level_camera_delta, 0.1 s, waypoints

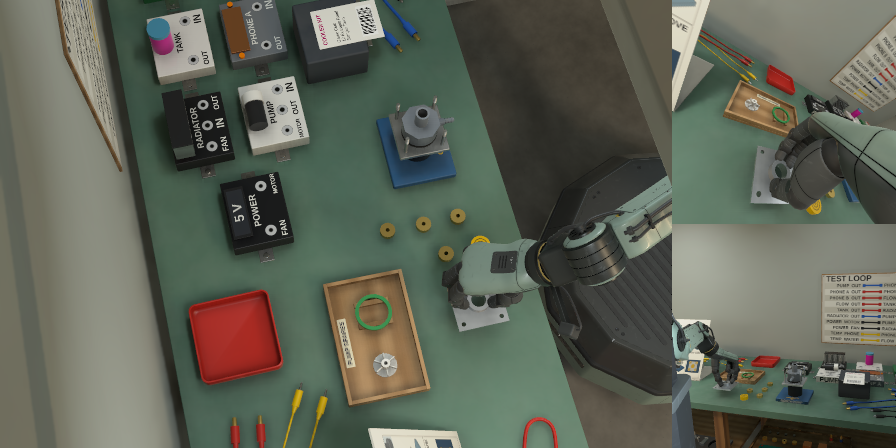R 239 1537 452, 0 100 0, -98 0 19, 26, tips 20 33 148, 31 79 150, 8 78 149, -13 52 67. Base. Camera 1591, 1 94 35, 100 -1 0

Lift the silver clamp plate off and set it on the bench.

R500507499499500500486t502517495i498491497m500492497r500500500 B500500500
